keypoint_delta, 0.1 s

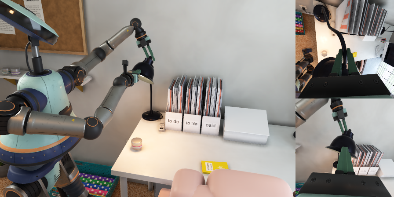R -51 417 1320, 32 5 95, 95 -1 -32, 0. L 24 408 1526, 41 91 -5, 91 -41 -2, 13. Camera 892, 0 40 92, 100 0 0

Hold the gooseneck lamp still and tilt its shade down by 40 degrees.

R500523500500500500500500500 L498496498490505501513495501
